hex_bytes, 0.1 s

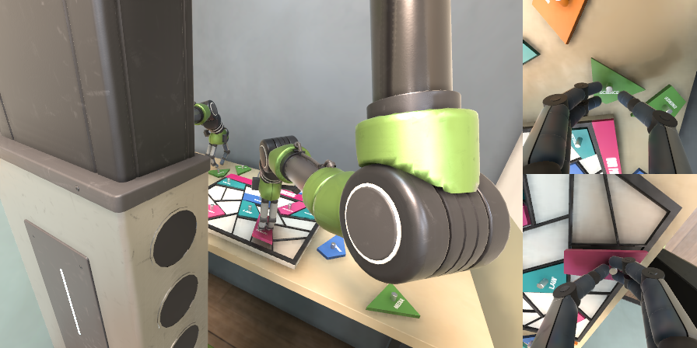R 43 402 593, -2 100 -1, 9 -1 -100, 0, tips 0 -9 145, 12 7 147, -12 9 147. L -152 413 1042, -1 100 0, 66 0 75, 21, tips 0 20 145, 12 -19 146, -12 -19 146. Base. Camera 1267, 3 40 92, 100 -8 0

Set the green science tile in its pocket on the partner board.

800800800800800800FFF800800800800800800800800800800800800800800800D4B800800800800800800800800800800800800
